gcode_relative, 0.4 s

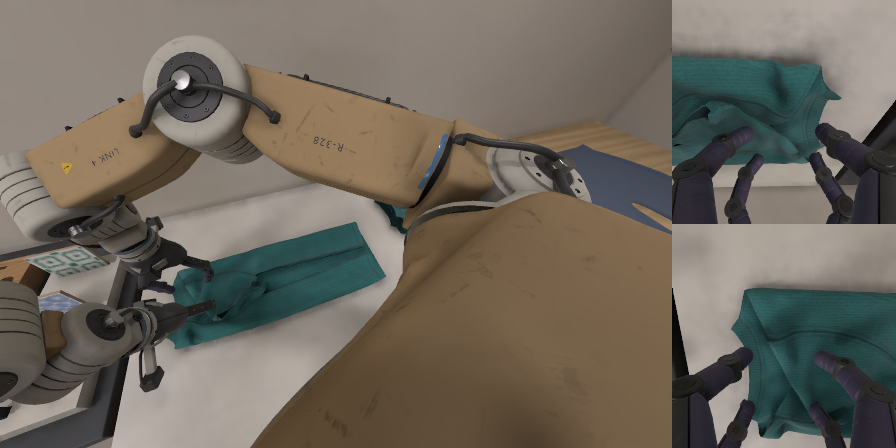R 464 -54 38, 3 -4 -100, -56 -83 1, 57, tips 0 -37 146, 0 37 147. L 408 -17 37, 39 -28 -88, 56 83 -1, 58, tips 0 38 146, 0 -37 146. Base. Head -54 49. Camera 74 -63 496, 38 -53 -76, -81 -58 0

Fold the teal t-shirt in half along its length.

T1 G91 G1 X0.2 Y0.3 Z-15.2 A-0.4 B0.6 C0.0 S57.7
T2 G91 G1 X0.2 Y-0.4 Z-15.4 A-0.8 B0.5 C0.0 S57.9
